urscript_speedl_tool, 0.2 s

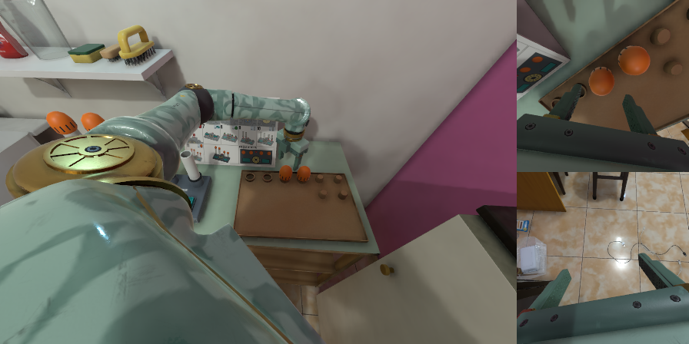R 95 878 -594, -4 81 -59, -97 -16 -16, 110. L 116 492 486, 0 100 0, 63 0 -77, 68. Base. Head 50 49. Camera 1394, 0 75 66, 100 0 0

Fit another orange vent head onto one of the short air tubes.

speedl(in_tool([0.000, 0.000, 0.000, 0.00, 0.00, 0.00]), a=5) # right
rq_move(0) # right
speedl(in_tool([0.007, -0.014, 0.077, 0.00, 0.00, 0.00]), a=5) # left
rq_move(97) # left
set_base([0.000, 0.000, 0.00])
set_head([0.00, 0.00])
